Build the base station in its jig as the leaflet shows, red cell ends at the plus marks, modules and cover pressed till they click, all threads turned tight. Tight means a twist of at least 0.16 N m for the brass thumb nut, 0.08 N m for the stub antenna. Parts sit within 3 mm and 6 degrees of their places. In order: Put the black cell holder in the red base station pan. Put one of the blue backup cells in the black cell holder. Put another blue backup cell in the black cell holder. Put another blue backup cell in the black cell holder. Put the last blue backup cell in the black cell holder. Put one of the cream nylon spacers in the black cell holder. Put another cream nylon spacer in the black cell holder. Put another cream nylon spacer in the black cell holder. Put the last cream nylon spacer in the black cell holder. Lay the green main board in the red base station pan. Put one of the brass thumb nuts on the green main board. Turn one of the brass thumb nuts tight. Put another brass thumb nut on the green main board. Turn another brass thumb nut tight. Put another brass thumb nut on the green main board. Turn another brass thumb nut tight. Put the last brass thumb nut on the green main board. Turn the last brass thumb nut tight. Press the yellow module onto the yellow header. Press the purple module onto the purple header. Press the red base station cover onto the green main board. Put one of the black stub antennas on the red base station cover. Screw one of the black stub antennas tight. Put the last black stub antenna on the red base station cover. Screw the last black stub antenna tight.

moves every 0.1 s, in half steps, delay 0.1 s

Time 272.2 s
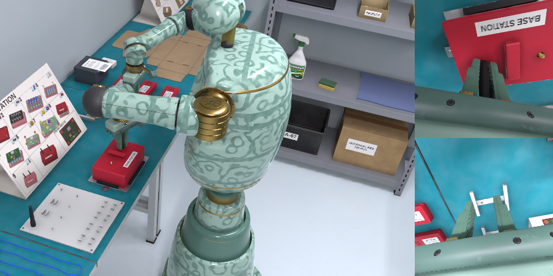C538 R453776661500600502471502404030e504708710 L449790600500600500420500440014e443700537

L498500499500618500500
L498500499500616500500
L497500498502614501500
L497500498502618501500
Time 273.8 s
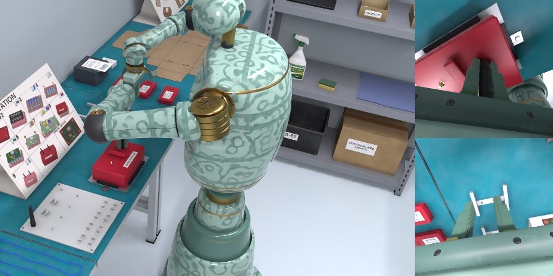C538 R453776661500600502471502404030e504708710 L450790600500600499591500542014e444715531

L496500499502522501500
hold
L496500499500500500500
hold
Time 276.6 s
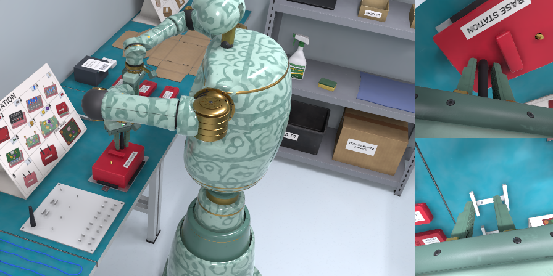C538 R453776661500600502471502404030e504708710 L449790600500600499420499439024e443700537

L503500500500384497500
L503498500501386498500
L500498500500398500500e504470518
L500498500498414499500
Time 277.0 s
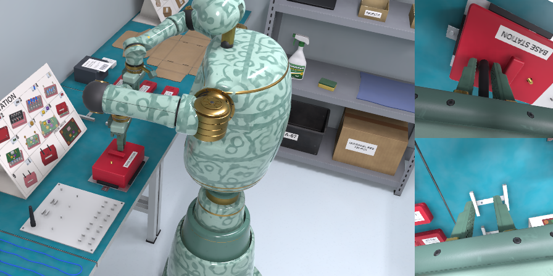C538 R453776661500600502471502404030e504708710 L449790600500600500504500400024e443693540

L502498501500436500500
L501500498500458500500
L501500498500478500500
L502498501500492500483
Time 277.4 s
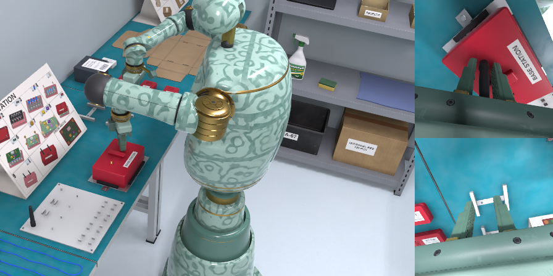C538 R453776661500600502471502404030e504708709 L449790600500600500539500408024e444691542

L502498501
hold
hold
L500500500500506500500
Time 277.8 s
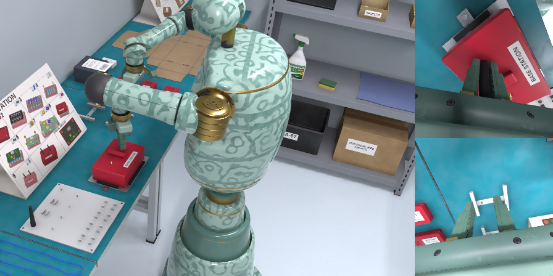C538 R453776661500600502471502404030e504708709 L449790600500600500540499408014e444691542

L500500500500534500500
L500500500500564500500
L500500500502590501500
L500500500502608501500
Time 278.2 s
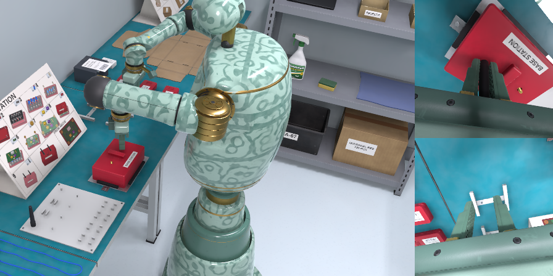C538 R453776661500600502471502404030e504708709 L449790600500600500496500400014e443694540

L498500499500614500500
L498500499500616500500
L498500499502618501500
L498500499502614501500
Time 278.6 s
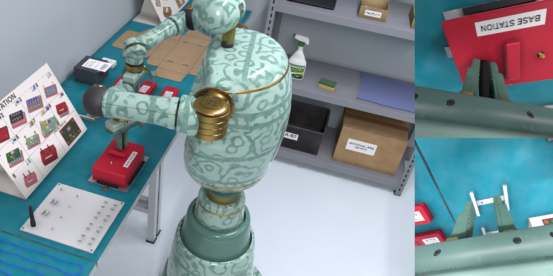C538 R453776661500600502471502404030e504708710 L449790600500600499419500441014e443700537

L498500499500614500500
L498500499500616500500
L497500498503616500500
L497500498500616500500
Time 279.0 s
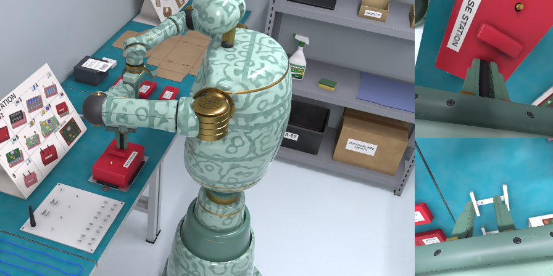C538 R453776661500600502471502404030e504708709 L450790600500600499401500515014e443703535

L497500498500616500500
L497500498502614501500
L497500498502614501500
L497500498500618500500
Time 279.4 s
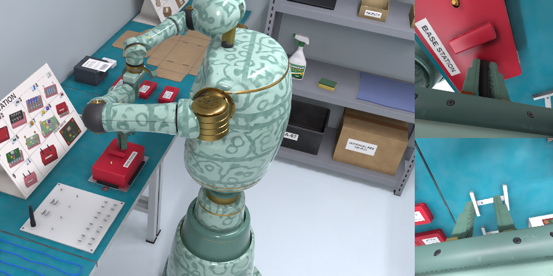C538 R453776661500600502471502404030e504708709 L450790600501600500459501591014e443709533

L494500498502618501500
L494500498502616501500
L494500498500614503500e501510496
L494500498502612501500
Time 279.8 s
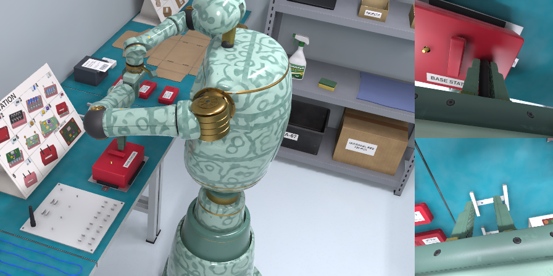C538 R453776661500600502471502404030e504708710 L450790600501600499546500589014e444712531

L494500498502602501500
L494500498502588501500
L496500499502566501500
L496500499502544501500
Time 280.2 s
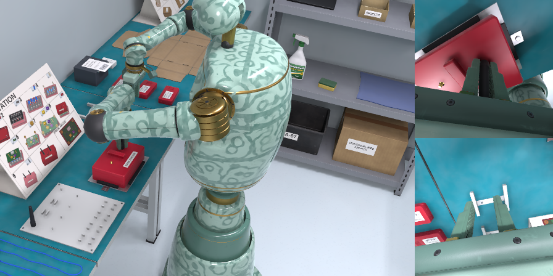C538 R453776661500600502471502404030e504708710 L450790600501600499591500542014e444715531

R500500500 L496500499502522501500
hold
hold
hold
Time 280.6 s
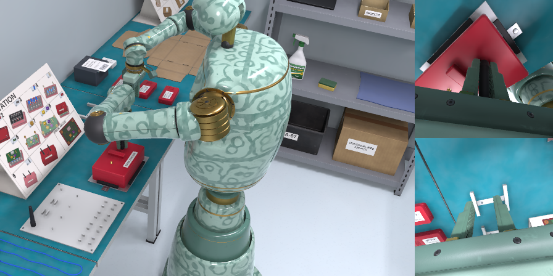C538 R453776661500600502471502404030e504708710 L450790600501600499595500532014e444716530

L496500499500498500510
hold
hold
hold
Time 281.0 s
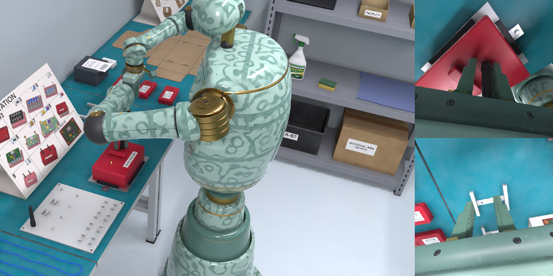C538 R453776661500600502471502404030e504708710 L449790600501600499594500533024e444715530

L503498500502482501500
L500500500500452500500
L500500500500424500500
L502498501500400500500
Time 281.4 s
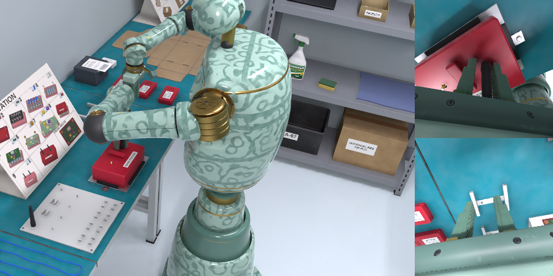C538 R453776661500600502471502404030e504708710 L449790600500600500578500563024e444714530

L503498500500388500500
L501500498500384500500
L500498500498384499500
L500498500498384499500
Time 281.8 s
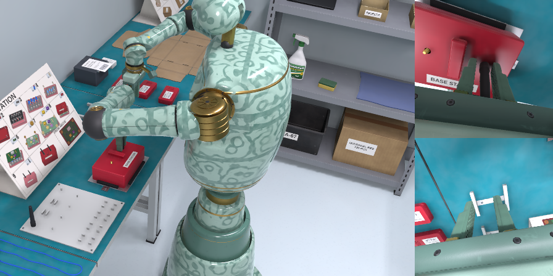C538 R453776661500600502471502404030e504708710 L449790600500600500502500600024e443711532

L502498501500384500500e497476510
L503498500500384500500
L501498498498382499500
L501500498498382499500
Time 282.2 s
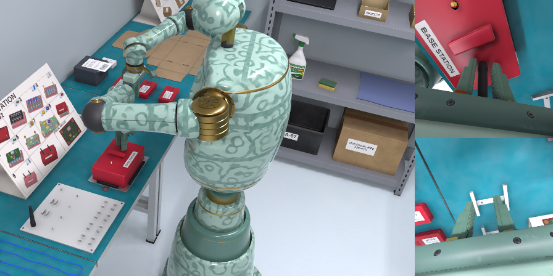C538 R453776661500600502471502404030e504708710 L449790600500600500431500572024e443707533

L502500501500384500500
L502498501500384500500
L501498498498384499500
L501498498498384499500
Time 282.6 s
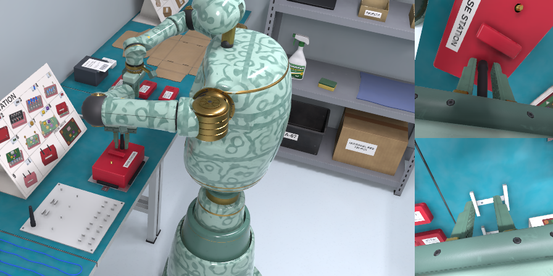C538 R453776661500600502471502404030e504708710 L449790600500600500402500480024e443702535

L500500500500382500500
L502500501500384500500e501474516
L503498500500384500500
L501498498498384499500
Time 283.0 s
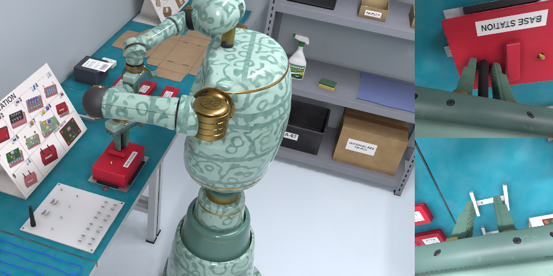C538 R453776661500600502471502404030e504708710 L449790600500600500445500416024e443699538

L501500498498392499500
L500498500500406500500
L502498501500426500500
L502498501500448500500
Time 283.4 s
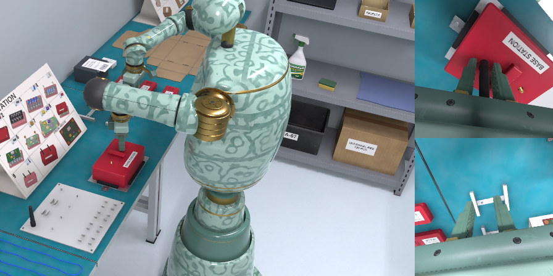C538 R453776661500600502471502404030e504708710 L449790600500600499525499403024e443693541

L500500500500468500500
L501500498500486500500
L501498498500496500483
hold
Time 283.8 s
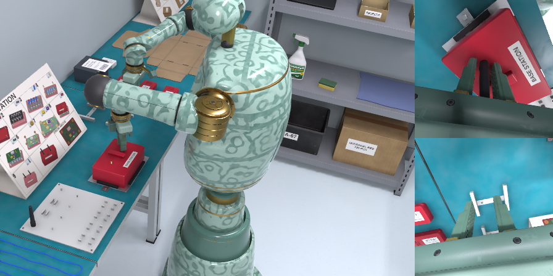C538 R453776661500600502471502404030e504708710 L449790600500600499540499408015e444692542

hold
hold
L500498500500518500500
L500500500500548500500
L500500500500576500500
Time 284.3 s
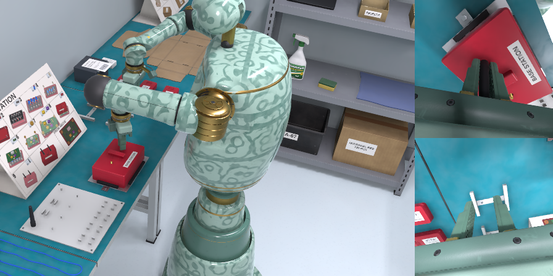C538 R453776661500600502471502404030e504708710 L449790600500600499529499404015e443693541

L500500500502598501500
L500498500502610501500
L500498500500614500500
L498498499500616500500
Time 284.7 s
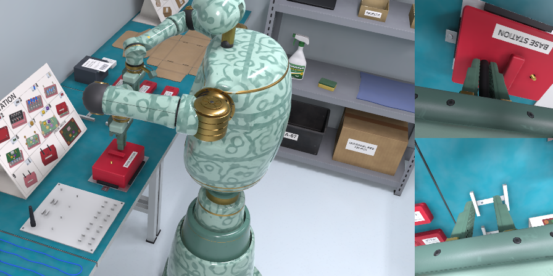C538 R453776661500600502471502404030e504708710 L449790600500600499455499411015e443698538

L498498499502614501500
L498500499502614501500
L498500499500616500500
L498500499500614500500
